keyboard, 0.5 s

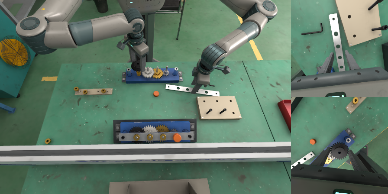R -48 615 501, 0 100 0, -62 0 78, 76. L 265 693 398, 0 100 0, -18 0 -98, 47. Base. Camera 736, -1 90 44, 100 1 0

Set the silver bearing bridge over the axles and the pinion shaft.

R> f17 x10 L> f18 w2
